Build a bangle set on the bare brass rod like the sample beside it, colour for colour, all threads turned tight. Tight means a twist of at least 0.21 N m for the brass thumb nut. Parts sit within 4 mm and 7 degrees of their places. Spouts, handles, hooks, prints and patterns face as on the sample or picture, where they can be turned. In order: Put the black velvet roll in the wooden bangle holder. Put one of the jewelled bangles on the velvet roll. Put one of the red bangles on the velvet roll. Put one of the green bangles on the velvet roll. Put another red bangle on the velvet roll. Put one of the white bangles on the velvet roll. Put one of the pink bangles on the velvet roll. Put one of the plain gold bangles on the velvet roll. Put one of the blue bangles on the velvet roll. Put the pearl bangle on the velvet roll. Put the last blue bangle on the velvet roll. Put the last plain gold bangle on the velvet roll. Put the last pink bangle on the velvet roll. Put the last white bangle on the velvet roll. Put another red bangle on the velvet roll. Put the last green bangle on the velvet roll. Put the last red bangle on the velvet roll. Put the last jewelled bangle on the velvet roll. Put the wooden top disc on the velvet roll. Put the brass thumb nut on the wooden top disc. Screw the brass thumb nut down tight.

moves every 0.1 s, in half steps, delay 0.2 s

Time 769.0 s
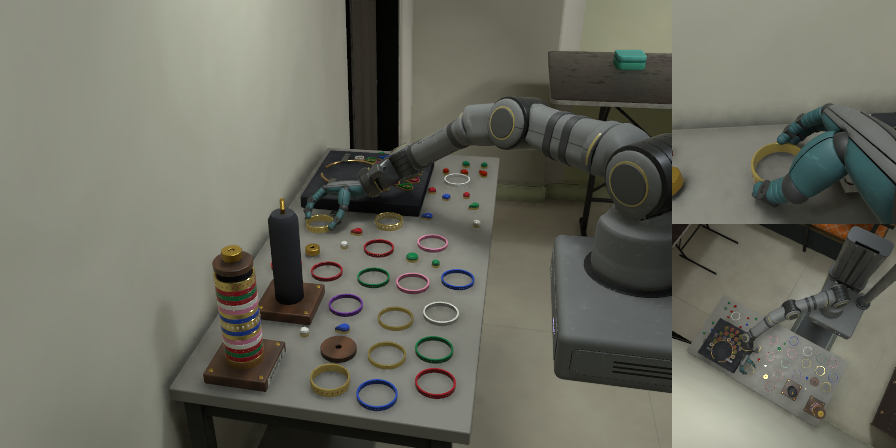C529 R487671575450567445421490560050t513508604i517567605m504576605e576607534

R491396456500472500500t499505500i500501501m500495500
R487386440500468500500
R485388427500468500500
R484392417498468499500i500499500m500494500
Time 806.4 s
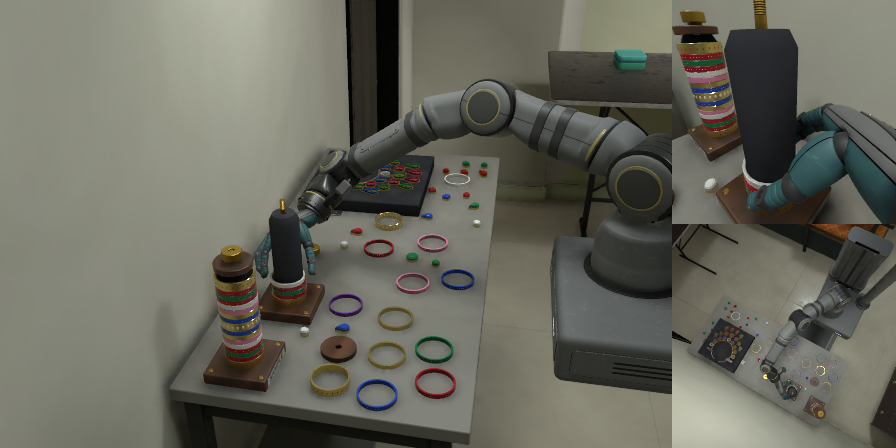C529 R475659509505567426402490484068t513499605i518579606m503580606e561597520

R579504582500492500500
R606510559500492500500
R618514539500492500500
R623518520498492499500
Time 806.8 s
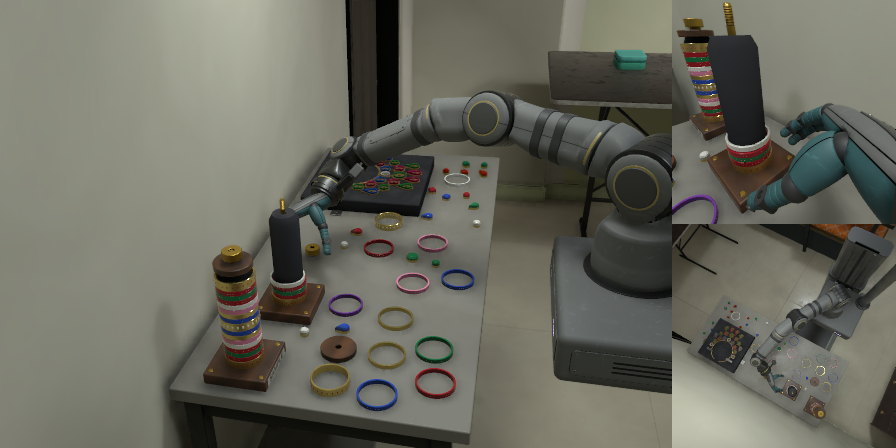C529 R487660524508567426403490480068t513499605i518579606m503580606e566599526

R626520510500490500500
R626520502500490500500e551448518
R623520497501490498500
R610520491501492498500
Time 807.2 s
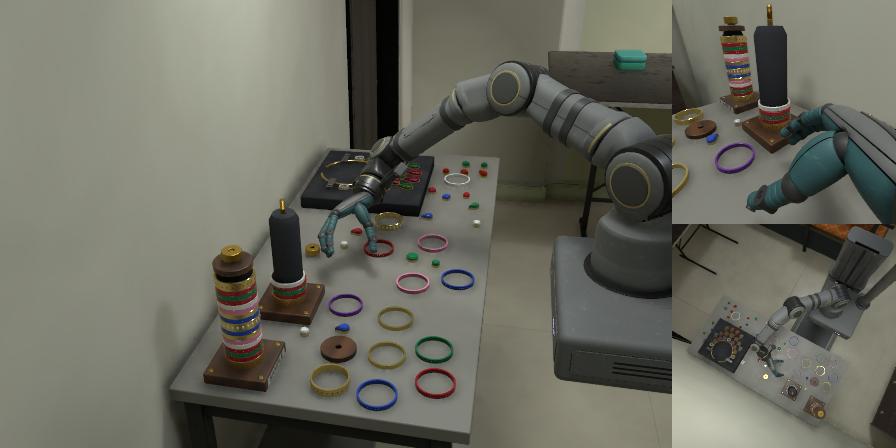C529 R508663527511567427404489475068t513499605i518579606m503580606e577589531

R596518489501492498500
R569514490500494500500
R545508494
R521504498
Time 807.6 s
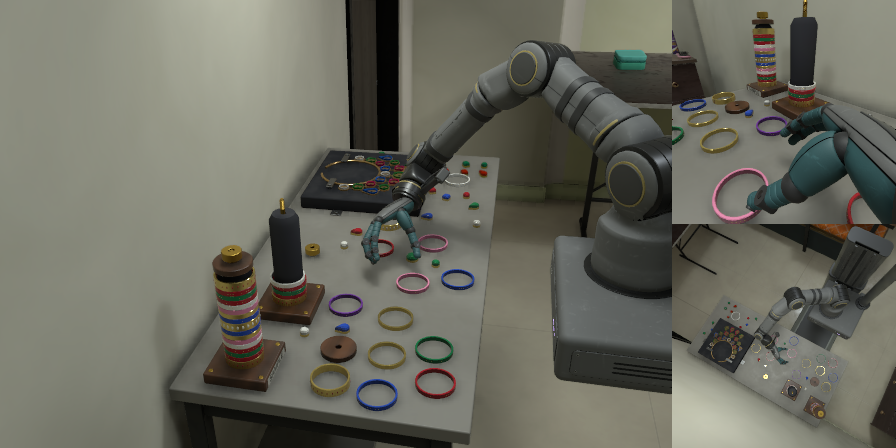C529 R526666526515567427405490471068t513499605i518579606m503580606e583583533

hold
R502500499
hold
hold
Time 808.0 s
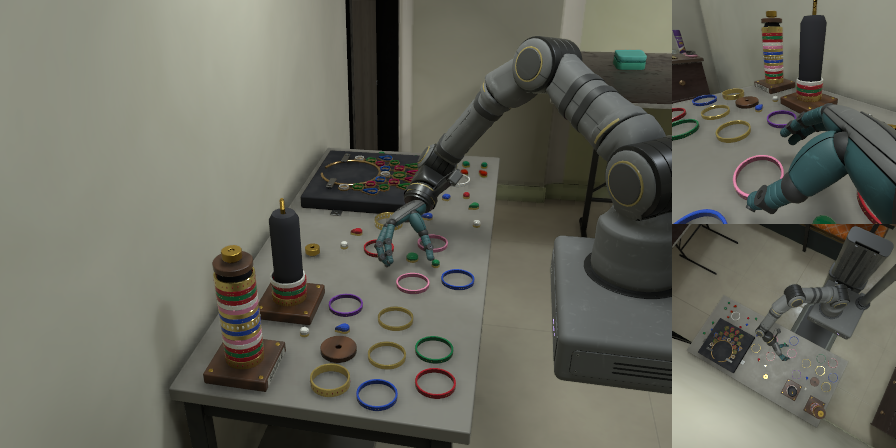C529 R529667525515567427405490471068t513499605i518579606m503580606e585583533

R501508488
R505518474
R508530465
R507534467
R505530476
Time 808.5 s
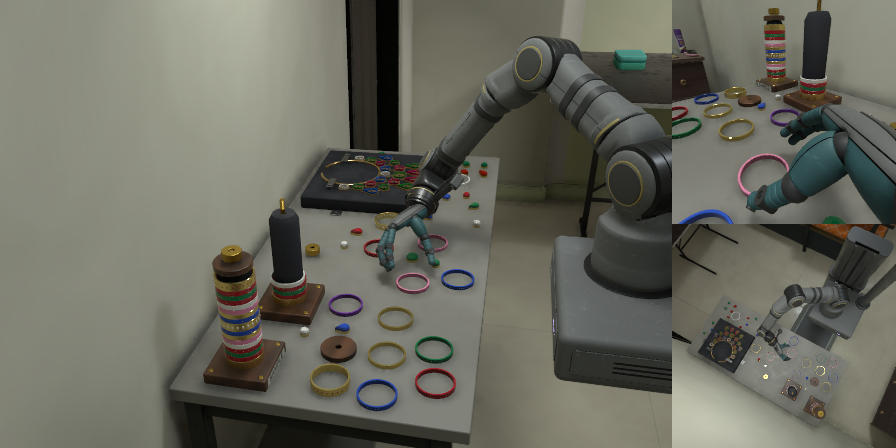C529 R530669522515567427405490471068t513499605i518579606m503580606e585583533

R502524486500498500500t500501500i500498500m500498500
R500514494t500507500i500493500m500492500
R501508498t500501500i500499500m501500500
Rt499506500i500497500m500499499
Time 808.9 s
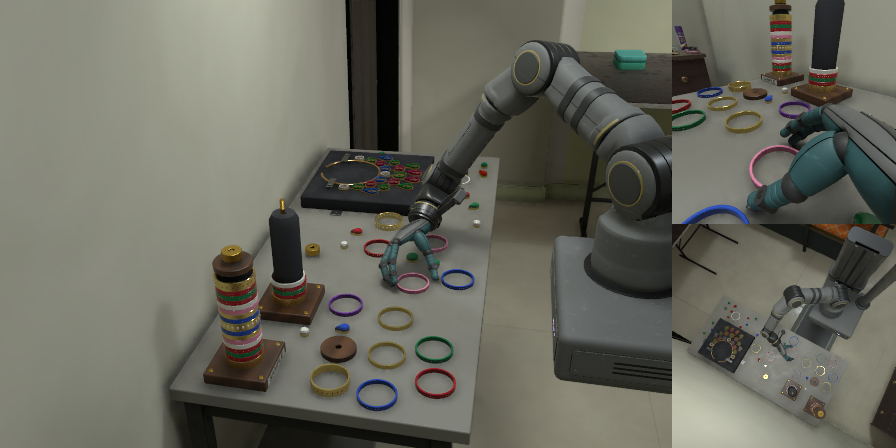C529 R531674519516567427405490470065t514500605i518577606m503578606e584585534

Rt499506500i500497500m500499499
hold
Rt498505500i500497500m500497500
Rt498505500i500497500m500496500
Rt498505500i500497500
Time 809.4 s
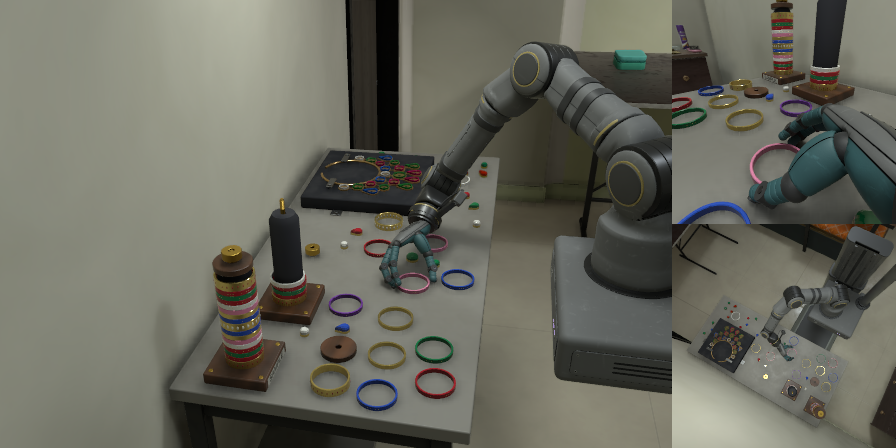C529 R531674519516567427405490470054t515506605i518572606m504576605e584585534

Rm500496500
R498500499t498505500i500498500m500495500
R498498499i500498500
R498494499
R498482499500502500500t499506500
R494464498
R485432496500504500500
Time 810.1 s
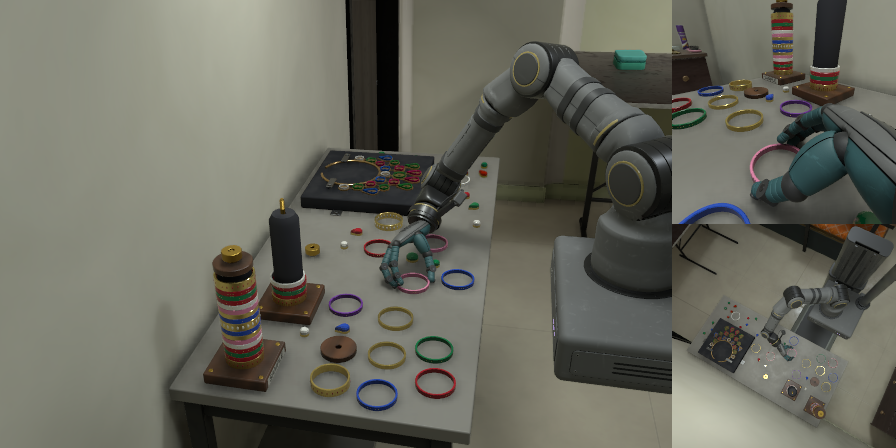C529 R531674519516567427405490470051t513507605i518568606m504575605e584584534

R471404494500506500500
R455386490500506500500
R442380486498506499500
R432384483498506499500
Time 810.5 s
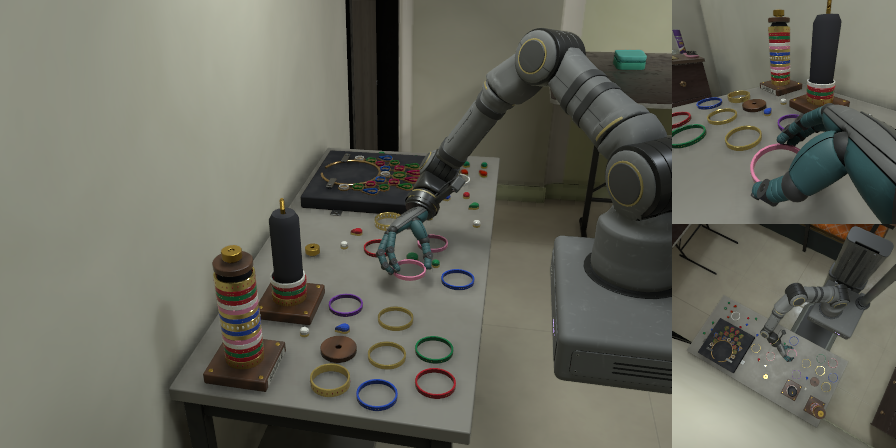C529 R527662518514567427404490473051t513508605i518568606m504575605e586574529

R424388483498508499500
R418394481500508500500
R413398478500508500500
R407404476500506500500t501505500i500499500m500495500
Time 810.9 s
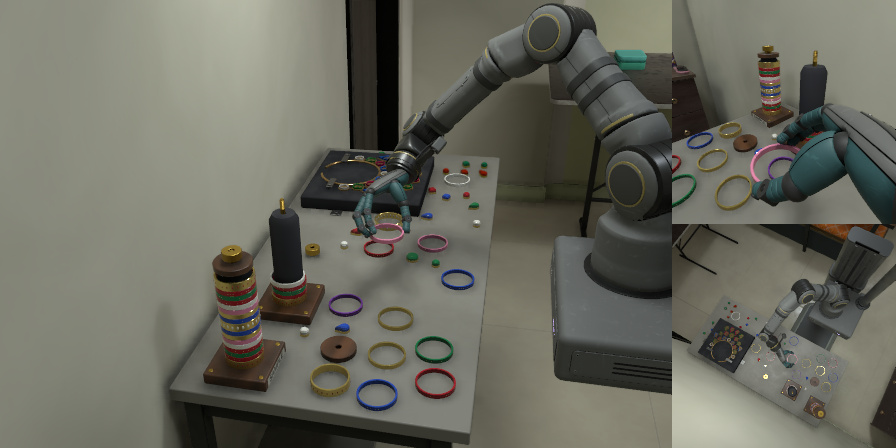C529 R515641515511567426403490477051t513508605i518568606m504575605e585566522

R401410475499508502500
R393420474499508502500
R389434473499508502500
R392460472498506499500
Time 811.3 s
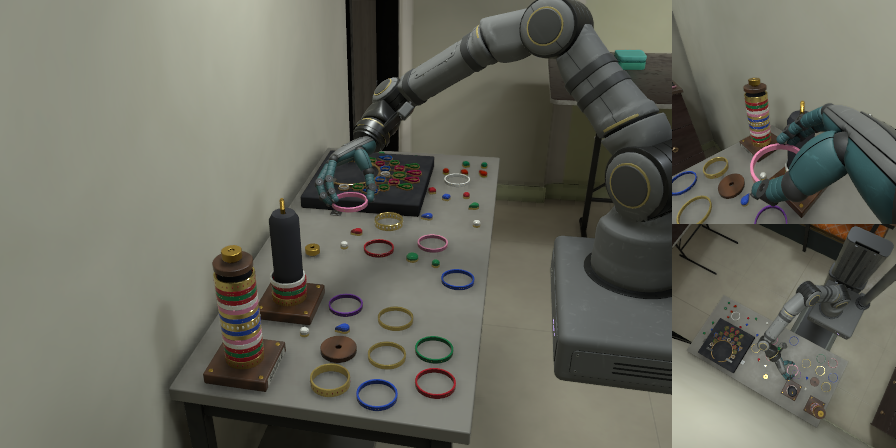C529 R499625511508567426402490481051t514508605i518568606m503575605e580564517

R401486475498506499500
R426506482
R453514489499504502500
R478512496
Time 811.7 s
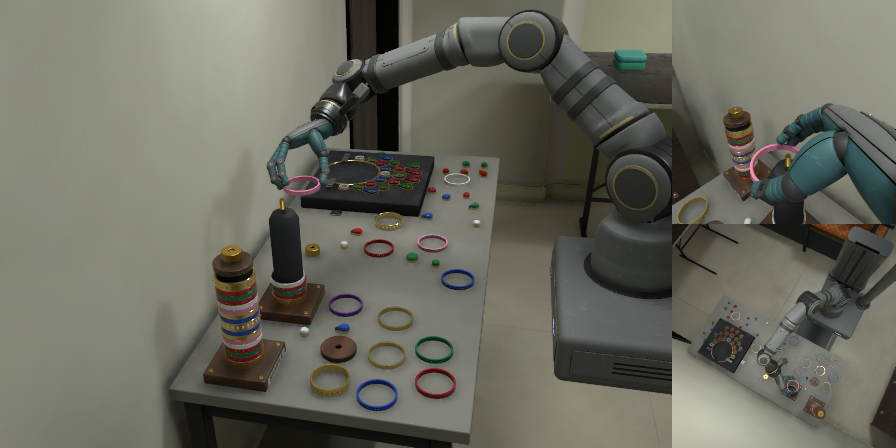C529 R480618506506567426402491484050t515508605i518567606m503575605e570571515

hold
R498502499
hold
hold
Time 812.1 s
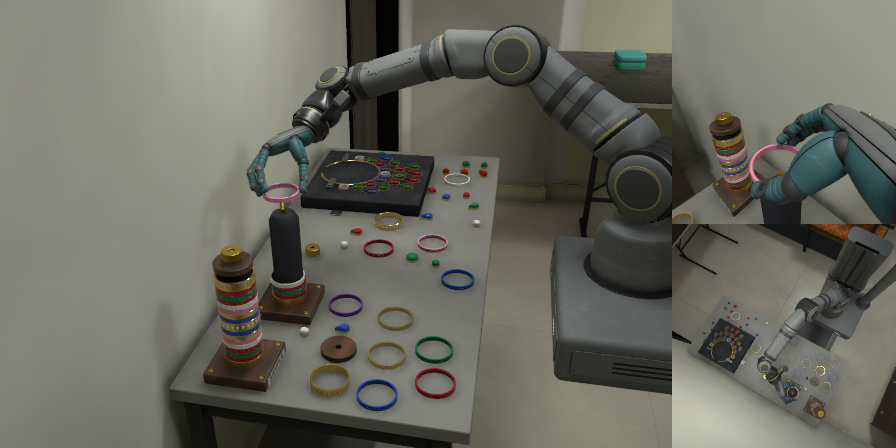C529 R476620505504566425402490485050t515508605i518567606m503575605e568574515

R499516502
R499536502
R499560502
R499576502
R502594501
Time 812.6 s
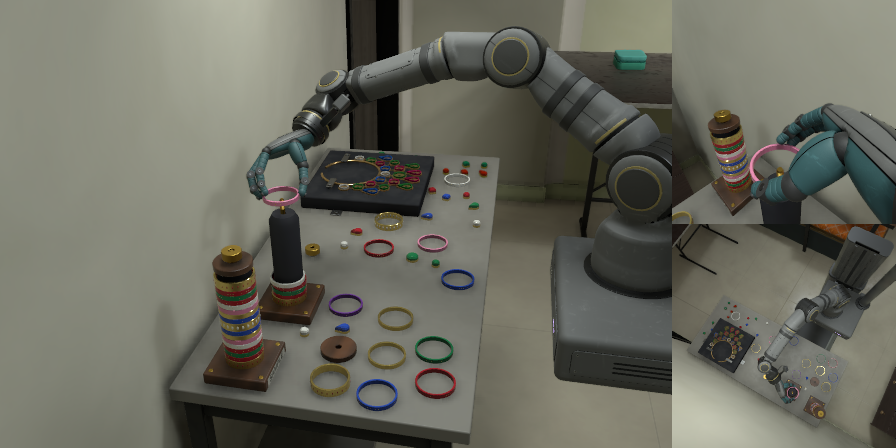C529 R476623505504566425402490485050t515508605i518567606m503575605e568576516

R500608500
R500608500
R500600500
R502582501
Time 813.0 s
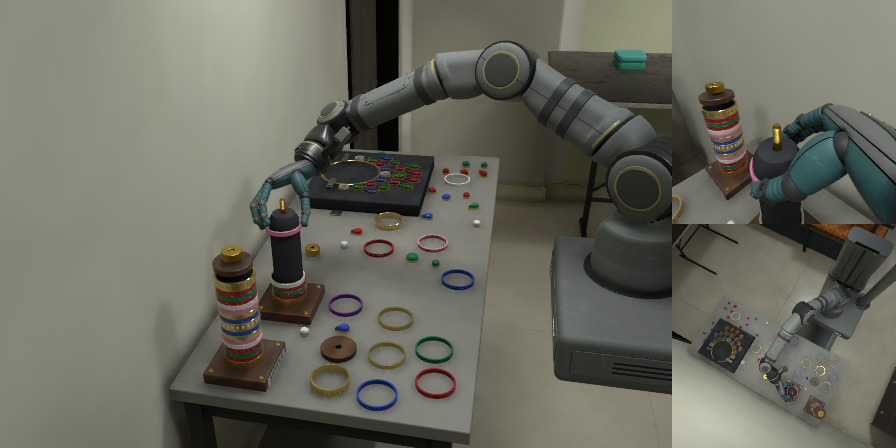C529 R476640505504566425402490485051t515508605i518568606m503575605e565584519

R502566501
R502548501
R500532500t500504500m500496500
R499518502t500501500i500499500m500499500
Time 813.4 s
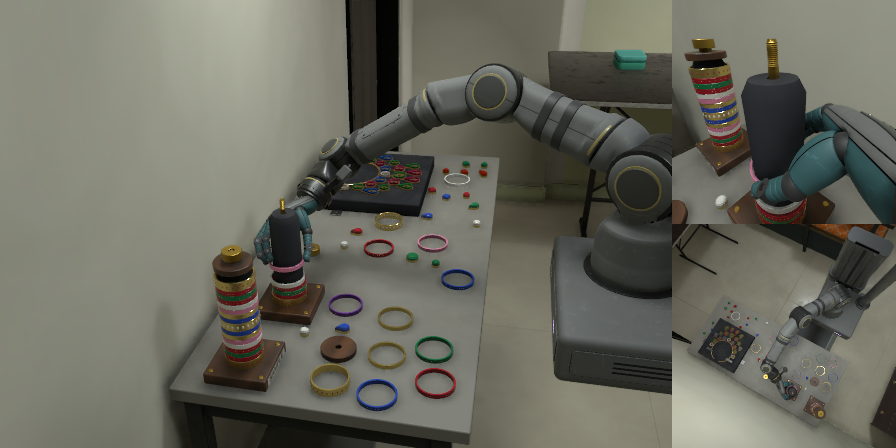C529 R476654505504566425402490485051t515508605i518568606m503575605e563592520

R499510502t500499500i500501500m500501500
Rt500498500i500502500m500501500
Rt500498500i500503500m500502500
Rt500497500i500503500m500503500
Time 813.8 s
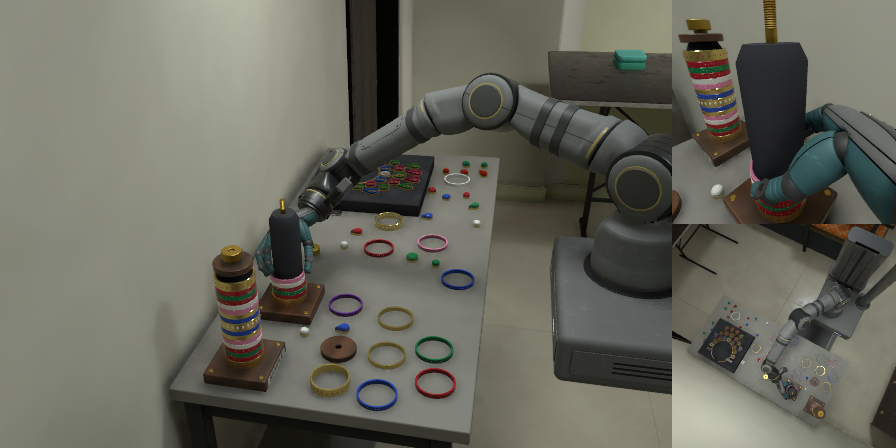C529 R476658505504566425402490485053t515507605i518569606m503576605e562593520

Rt500494500i500507500m500506500
Rt499494500i500508500m500503500
Rm500501500
R501500502
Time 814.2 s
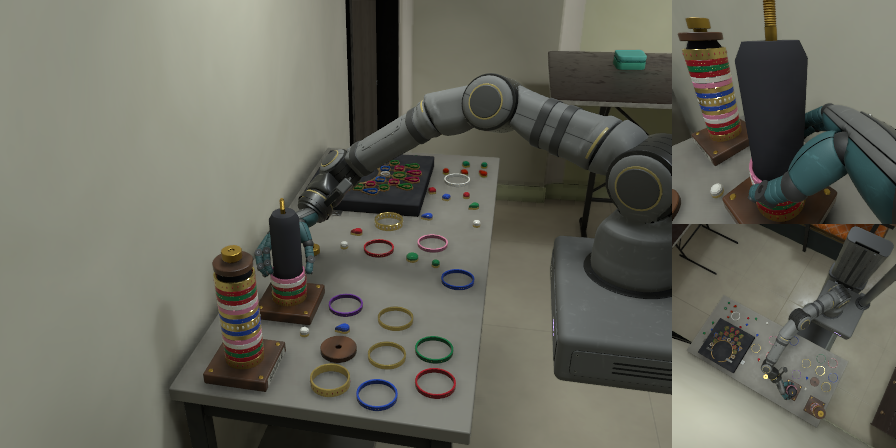C529 R476658505504566425402490485062t515503605i518574606m503580606e562593520

R500498515t499499500
R499498533500498500500
R503498563500496500500
R514502585500494500500
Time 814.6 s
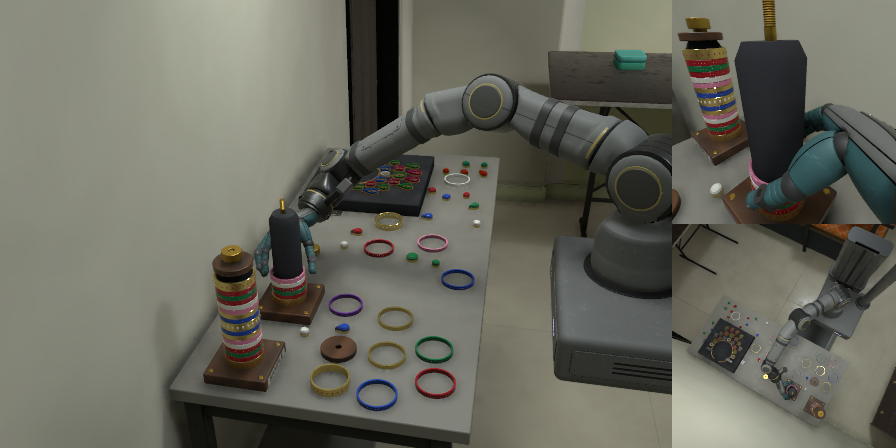C529 R476658506504567425402490485067t514499605i518579606m503580605e562595521

R542504582500494500500
R570510563500492500500
R595512524500492500500
R608516491500492500500
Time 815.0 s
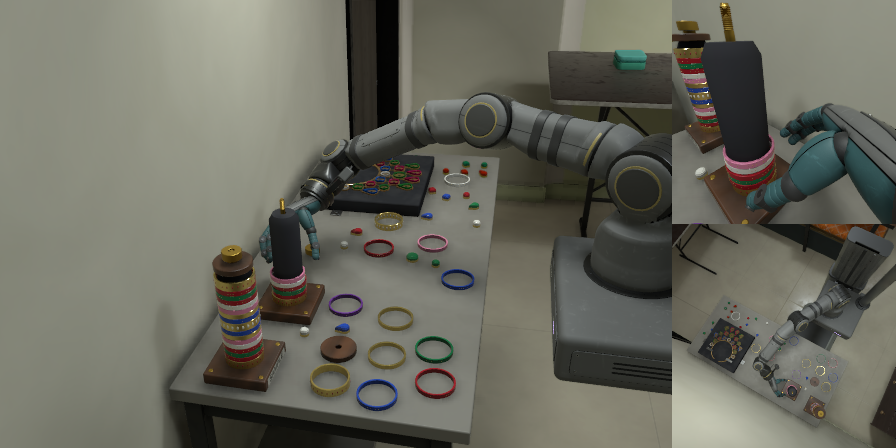C529 R479659519507567426402490482068t513499605i518579606m503580605e564601524

R611516458501492498500
R608518439501490498500e548416507
R601520426501490498500
R594522422500490500500
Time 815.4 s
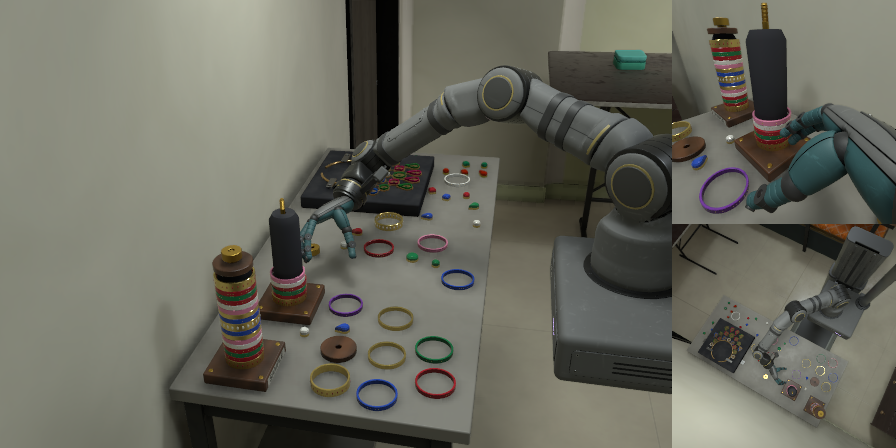C529 R498661518510567426403490478068t513499605i518579606m503580605e573587528

R583520426500492500500
R568518434500492500500
R547514449
R531510465501496498500
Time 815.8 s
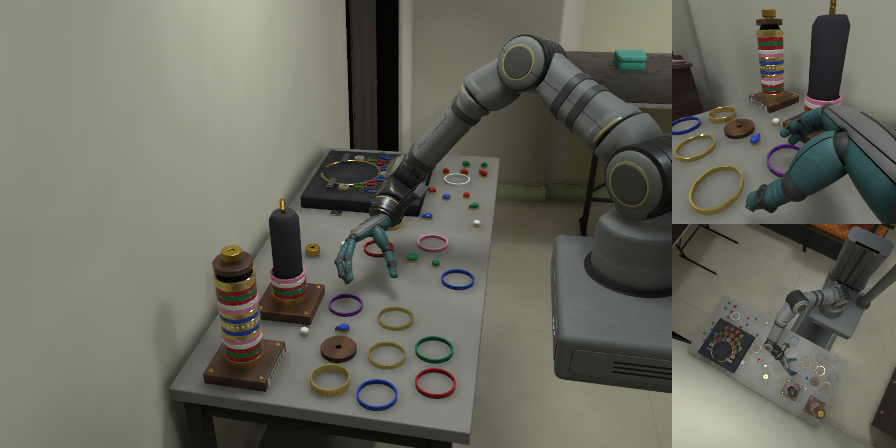C529 R514665505514567427404490473068t513499605i518579606m503580605e579579528

hold
hold
R500500500500498500500
R500500500
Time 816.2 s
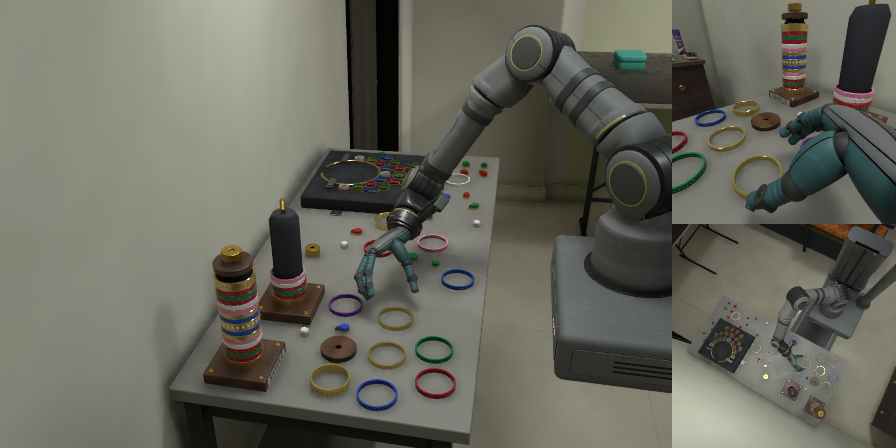C529 R520667499515567427405490471068t513499605i518579606m503580605e580577528

hold
R501500498
R502508486
R505518474
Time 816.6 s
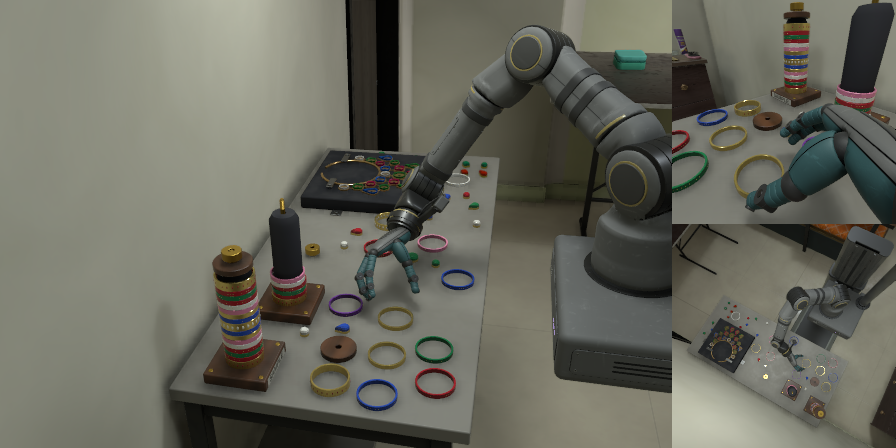C529 R520667499516567427405490470068t513499605i518579606m503580605e580577528

R505528466
R507534467
R505532476
R504524487i500499500m500498500
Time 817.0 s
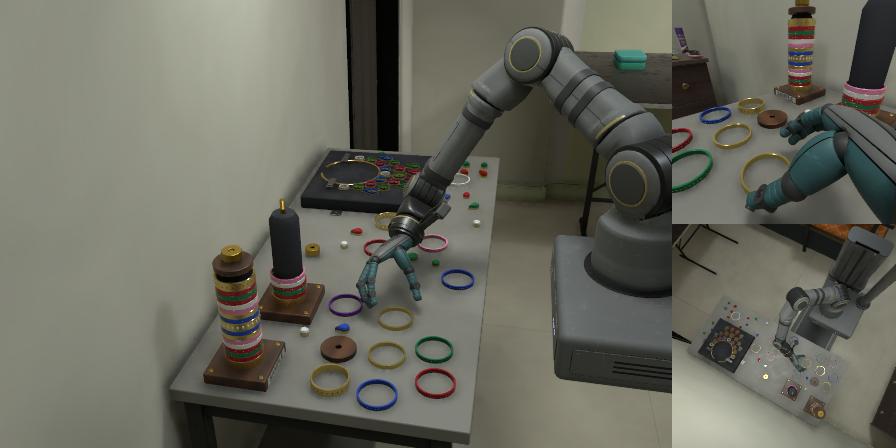C529 R520670495516567427405490470068t513499605i518579606m503580605e579579529

R502514494t499506500i500493500m500492500
R501508498t499503500i500501500m500500499
Rt499504500i500498500m500499500
Rt499505500i500498500m500499500
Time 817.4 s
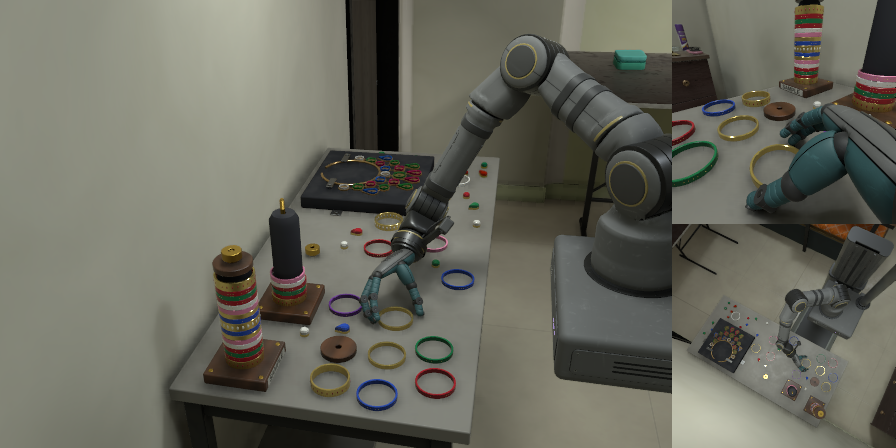C529 R521674492516567427405490470062t514500605i518575606m503576605e579581530

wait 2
Rt498504500i500498500m500497500
Rt498504500i500498500
Ri500498500m500496500
Rt498504500i500498500
R500500500t498504500i500498500m499496500
Ri500498500
R500498500t498504500m499496500
R500494500i500498500m500495500
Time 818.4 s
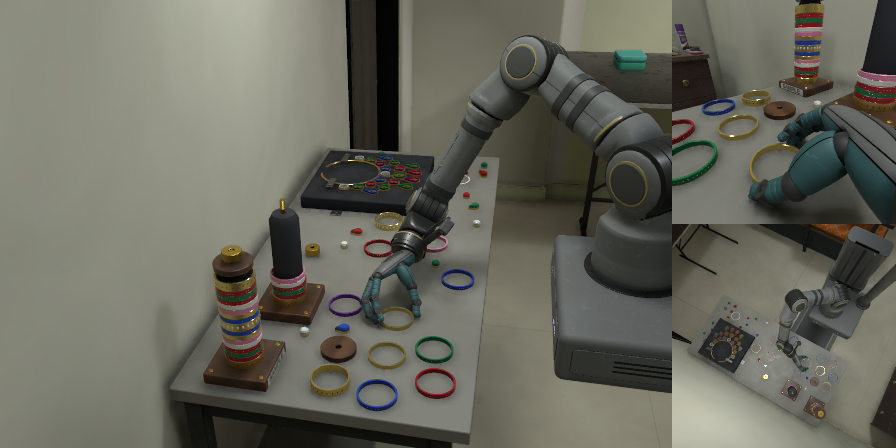C529 R521674492516567427405490470053t514507605i518570606m504575605e579582530

R498484501500502500500
R496470501t500504500
R488440505500504500500
R479410509500506500500
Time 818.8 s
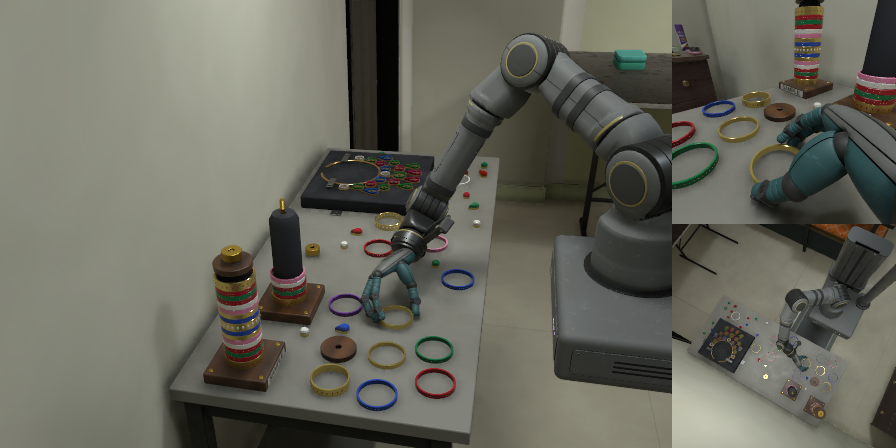C529 R521672492515567427405490471052t513507605i518569606m504574605e579580529

R468388512500506500500
R458382515500506500500
R448386517500506500500
R440388521498508499500
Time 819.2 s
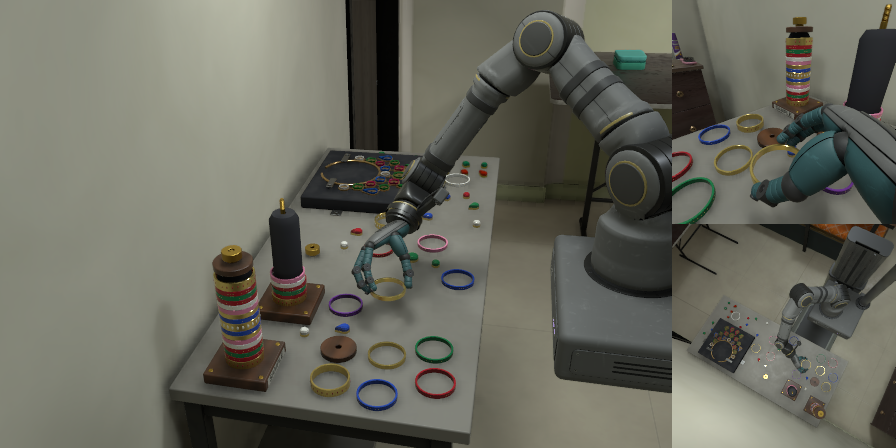C529 R516655494513567427404490474052t514507605i518569606m504574605e583568523

R433392523498508499500
R429394524498508499500
R425400525500506500500
R418406525499506502500
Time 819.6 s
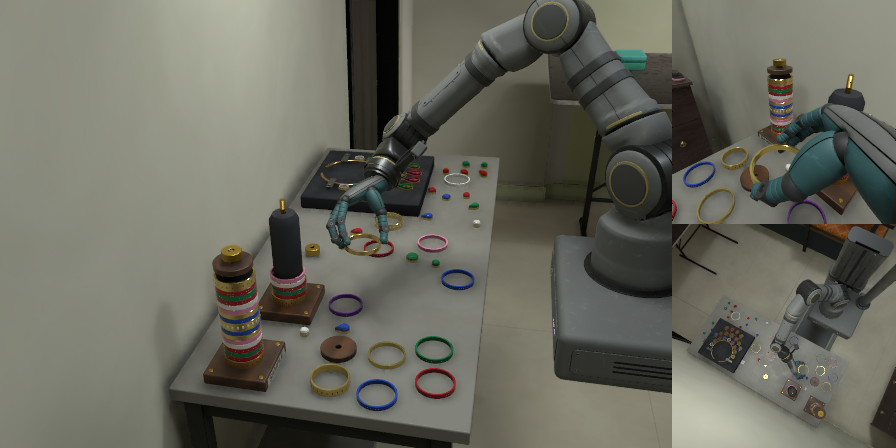C529 R505636498510567426403491478052t514507605i518569606m504574605e583562517

R410416527499508502500t501505500i500499500
R404428525499508502500
R406456524500508500500
R414482520500506500500
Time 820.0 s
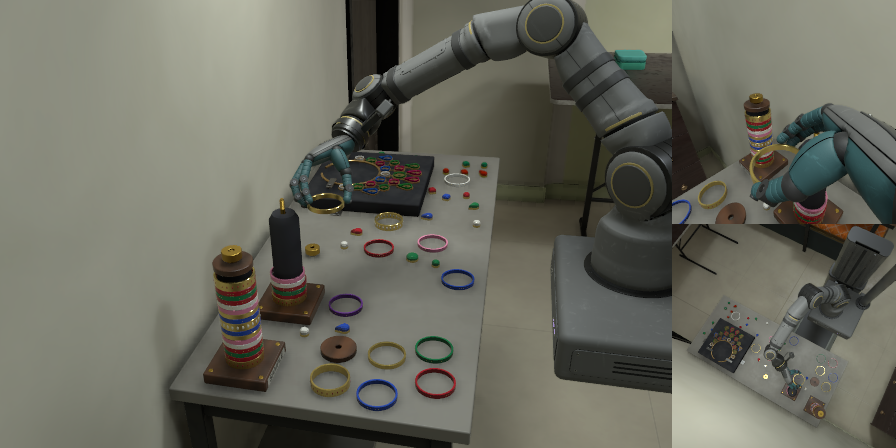C529 R489620502507567426402490482051t514507605i518568606m504574605e578564515

R436504513
R459514507499504502500
R481512503
hold
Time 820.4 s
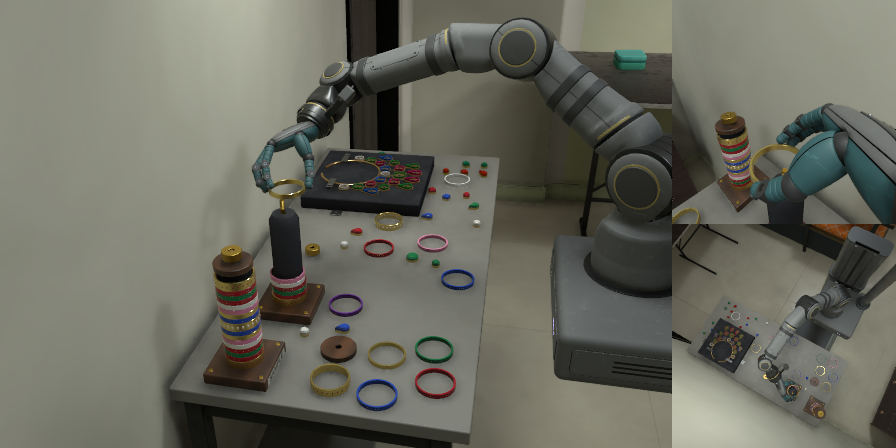C529 R477619505505567426402491484051t515507605i518568606m504574605e569573516

hold
hold
R500516500
R500536500
R500560500
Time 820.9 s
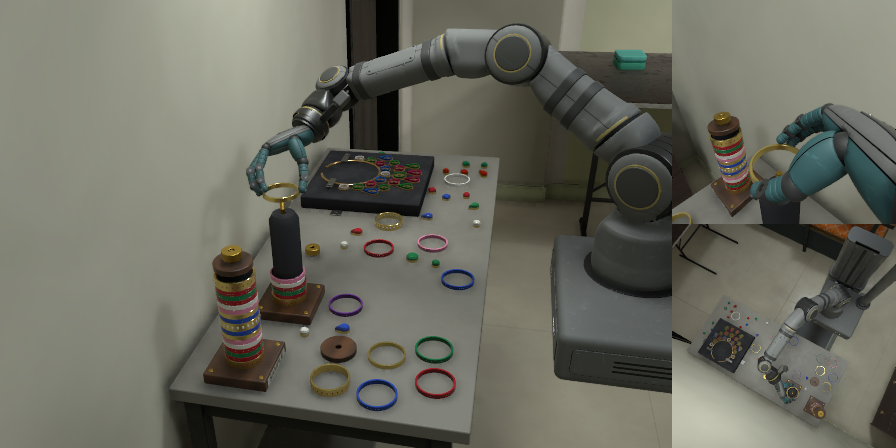C529 R476620505504567426402490486051t515507605i518568606m504574605e569573516

R499576502
R499592502
R500604500
R500602500
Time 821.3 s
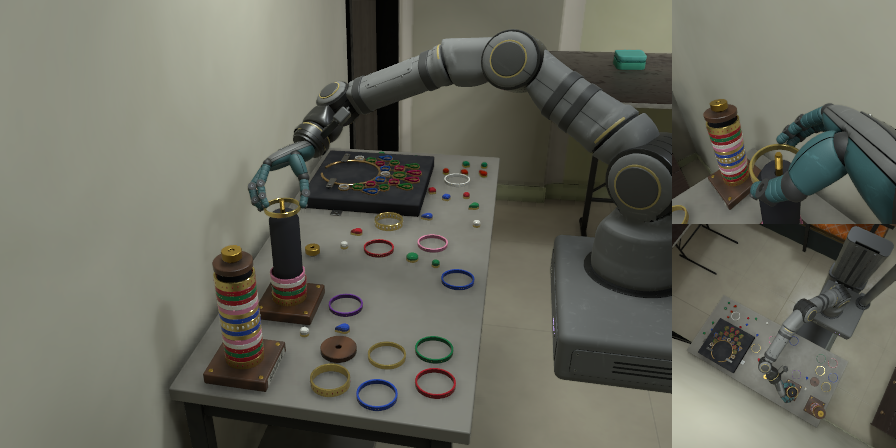C529 R476630505504567426402490485051t515507605i518568606m504574605e567579518

R502594501
R502576501
R502560501
R500542500
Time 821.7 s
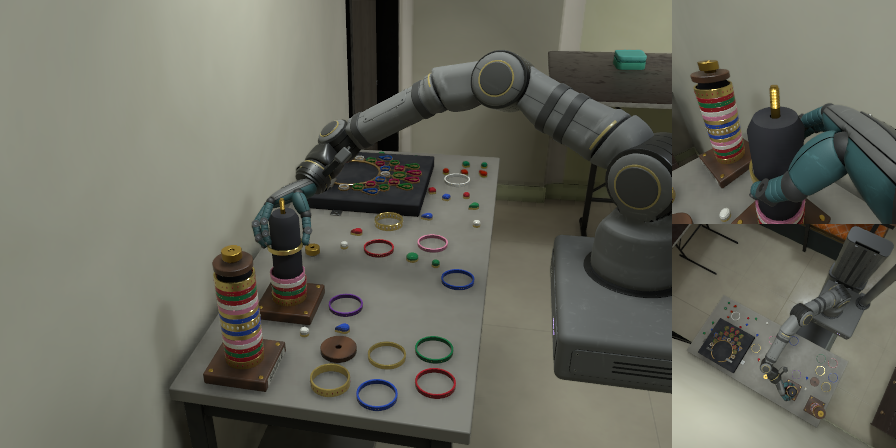C529 R476648505504567426402490485051t515507605i518568606m504574605e564588520

R499526502t499504500m500496500
R500516500t500501500m500499500
R500508500t500499500i500501500m500501500
Rt500498500i500502500m500501500
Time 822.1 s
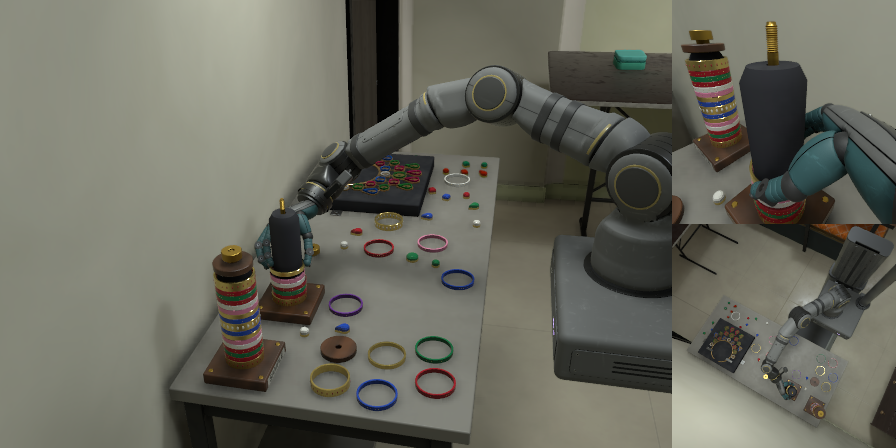C529 R476655505504567426402490486052t515507605i518569606m504575605e563591521

Rt500498500i500503500m500502500
Rt500497500i500503500m500503500
Rt500494500i500507500m500505500
Rt499495500i500508500m500503500
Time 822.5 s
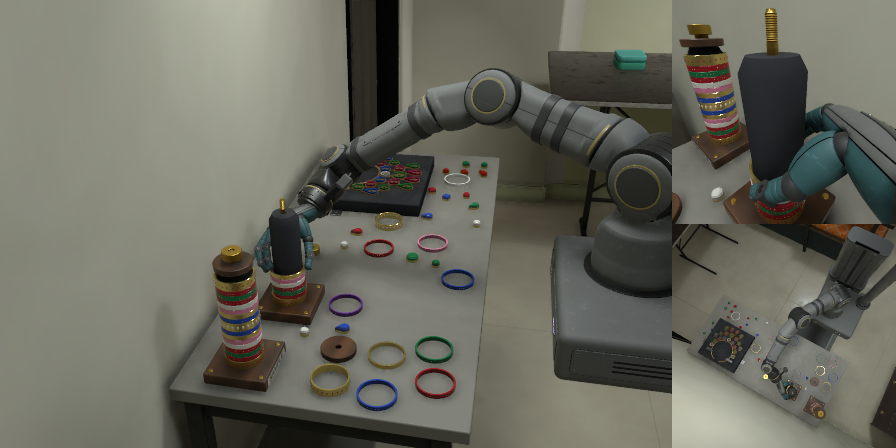C529 R476656505504567426402490486055t515505605i518571606m504576606e563592521

hold
R501498504
R499498518t499499500
R499498539
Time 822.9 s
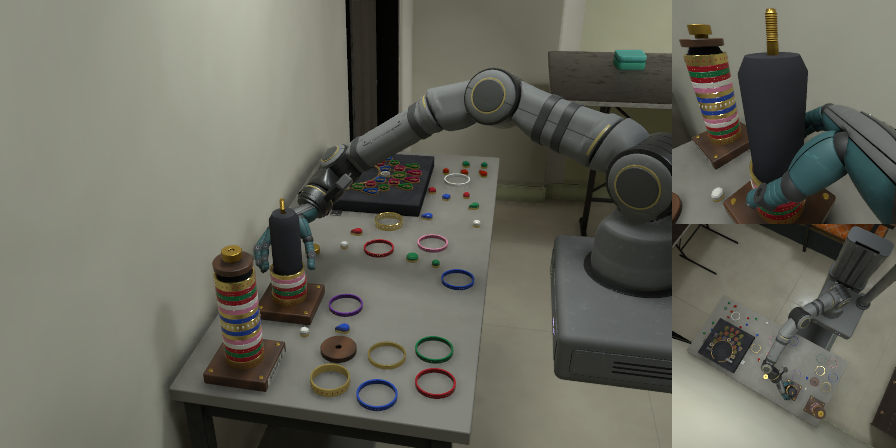C529 R476656505504567426402490486066t514500605i518579606m503580606e563592521

R509502571500498500500
R530504595
R562510598500496500500
R593512584
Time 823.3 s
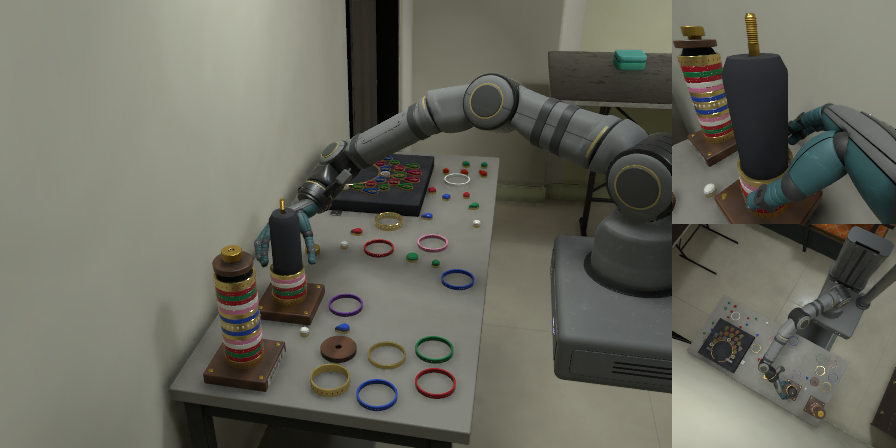C529 R476656513504567426402490485067t513499605i518579606m503580606e563597523

R616516559500496500500
R628516540
R633518522501496498500
R636518513
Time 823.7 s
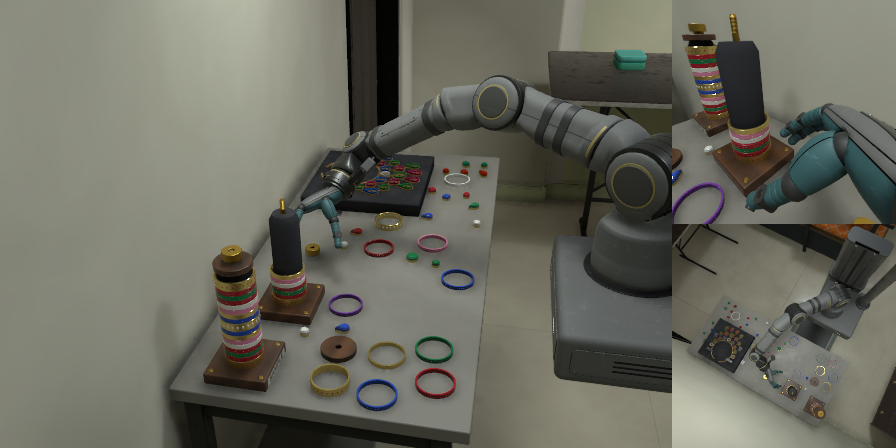C529 R492658527505567426402490483068t513499605i518579606m503580606e573593530

R638518505501496498500e565444514
R639518501498496499500
R638518497498494499500
R635518494
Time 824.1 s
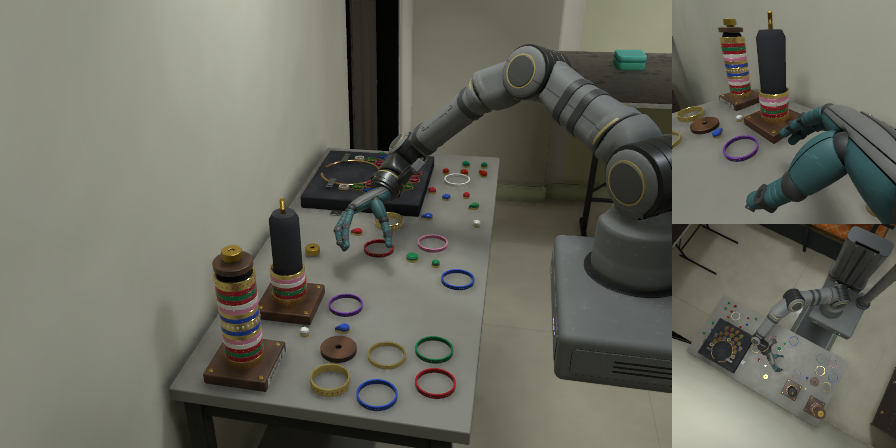C529 R516662530507567426402490482068t513499605i518579606m503580606e585583534

R627518492
R615516490500496500500
R592514490
R564510493
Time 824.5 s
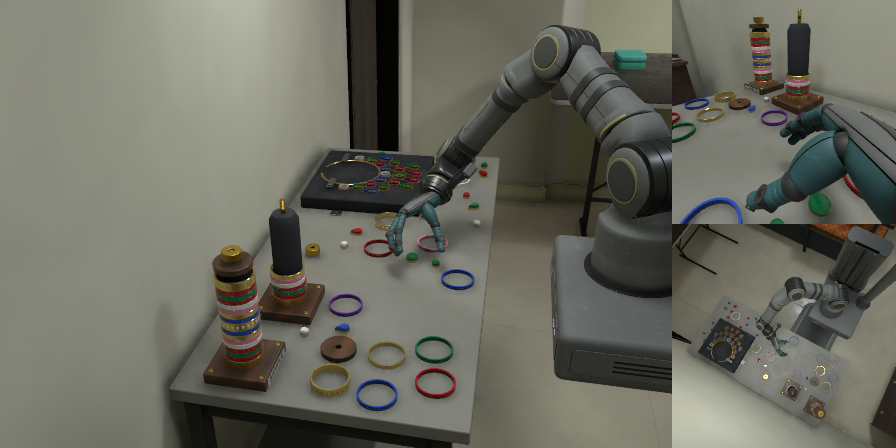C529 R539665529508567426402490480068t513499605i518579606m503580606e595577535

R535506495
hold
hold
R500500500
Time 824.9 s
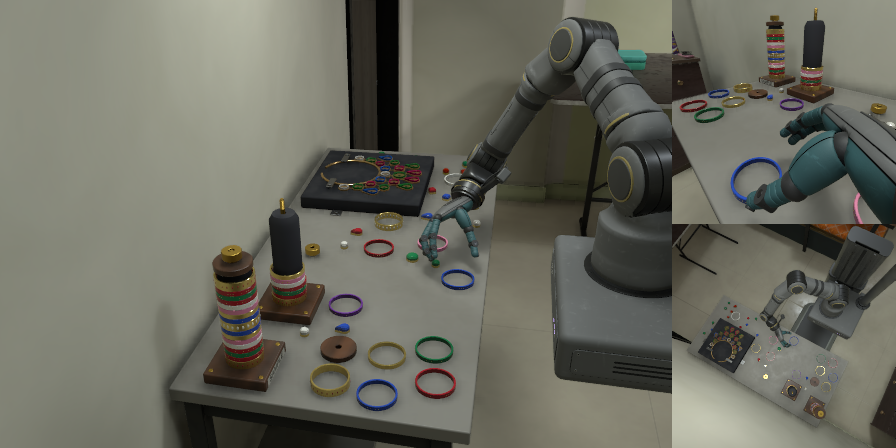C529 R550667528509567426403489479068t513499605i518579606m503580606e599576535

hold
R501502498
R499508487
R501518473
R503528466
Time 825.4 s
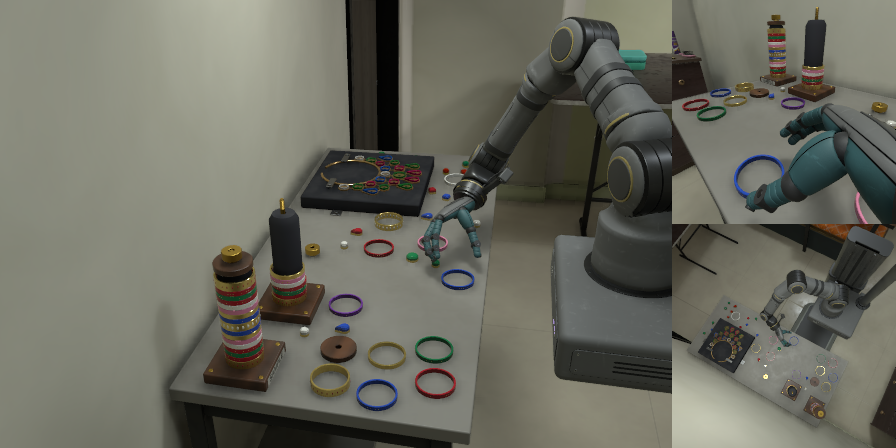C529 R551667527509567426403490479068t513499605i518579606m503580606e599576535

R503534466501500498500
R503530476
R500524485i500499500m500498500
R500514494t499506500i500494500m500495500
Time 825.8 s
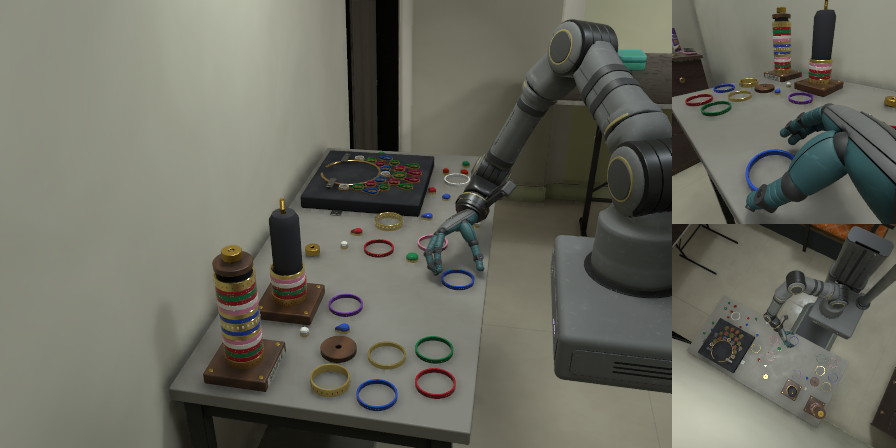C529 R551672522509567426403490479068t513499605i518579606m503580606e599578536

R499508498t499509500i500491500
Ri500497500m500495500
Rt499502500i500497500m500495500
R500502500t499502500
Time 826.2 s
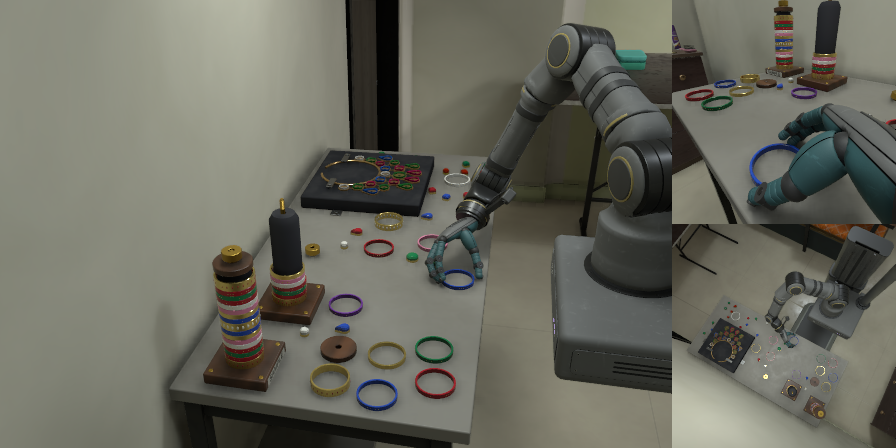C529 R551674521509567426403490479056t514505605i518572606m504576605e598579537

Rm500495500
Rt499499500m499500500
Rt499501500m499499500
R500498500t499503500i500498500m499498500
R500494500
R498482499t499504500m499497500
R492464498i500498500m500496500
R476432495t500504500
